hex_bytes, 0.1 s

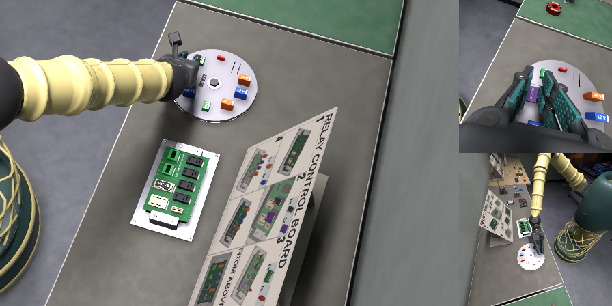R 9 1241 935, 20 68 70, 96 0 -27, 19. Camera 1296, 7 87 49, 100 -8 0

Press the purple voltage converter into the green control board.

81D80B7717BD80083BED9
